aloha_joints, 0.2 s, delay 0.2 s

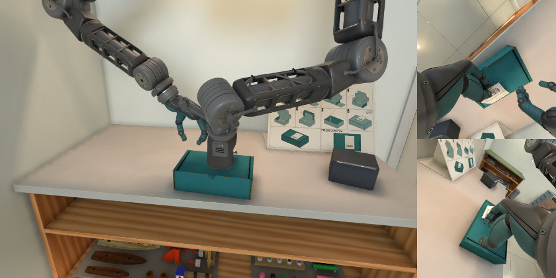R joints -20 62 -61 126 -146 29 147, 61 -125 124, -7 3 -100, 4 100 3, 36, tips 15 21 124, 21 73 126, 4 72 125, -13 73 121. L joints 11 9 -62 86 42 -102 57, 150 -29 124, -94 6 -34, -34 2 94, 0, tips 15 -40 124, 24 -51 125, 6 -51 125, -10 -42 56. Torso joints 601. Base. Camera 738 14 387, -92 -12 -36, -14 99 2
[0.195, 0.157, -1.083, 1.499, 0.729, -1.774, 1.002, 0.00, 0.015, -0.040, 0.124, 0.024, -0.051, 0.125, 0.006, -0.051, 0.125, -0.010, -0.042, 0.056, -0.341, 1.074, -1.058, 2.196, -2.551, 0.498, 2.566, 0.38, 0.015, 0.021, 0.124, 0.021, 0.073, 0.126, 0.004, 0.072, 0.125, -0.013, 0.073, 0.121, 0.601, 0.000, 0.000, 0.000]

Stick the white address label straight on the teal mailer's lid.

[0.214, 0.174, -1.122, 1.483, 0.767, -1.720, 1.039, 0.00, 0.017, -0.056, 0.118, 0.022, -0.045, 0.123, 0.005, -0.043, 0.121, -0.010, -0.042, 0.056, -0.436, 0.861, -0.948, 2.154, -2.612, 0.650, 2.505, 0.38, 0.015, 0.021, 0.124, 0.021, 0.073, 0.126, 0.004, 0.072, 0.125, -0.013, 0.073, 0.121, 0.600, 0.000, 0.000, 0.000]
